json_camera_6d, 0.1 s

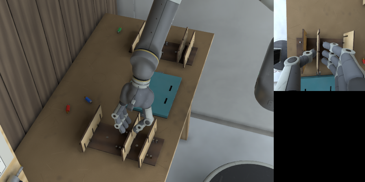R -21 121 1374, -18 83 53, -93 -32 19, 18, tips 0 -22 176, 30 19 178, 0 19 178, -30 19 178. Base. Camera 2083, -3 -67 -74
{"arm": {"position": [-0.021, 0.121, 1.374], "rotation": [-0.326, 0.462, -0.825, -0.929, -0.319, 0.188], "gripper": 0.018, "thumb": [0.000, -0.022, 0.176], "index": [0.030, 0.019, 0.178], "middle": [0.000, 0.019, 0.178], "ring": [-0.030, 0.019, 0.178]}, "base": [0.000, 0.000, 0.000]}

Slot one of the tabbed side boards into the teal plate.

{"arm": {"position": [-0.020, 0.136, 1.393], "rotation": [-0.328, 0.462, -0.824, -0.927, -0.323, 0.188], "gripper": 0.014, "thumb": [0.000, -0.018, 0.176], "index": [0.030, 0.015, 0.178], "middle": [0.000, 0.015, 0.178], "ring": [-0.030, 0.015, 0.178]}, "base": [0.000, 0.000, 0.000]}
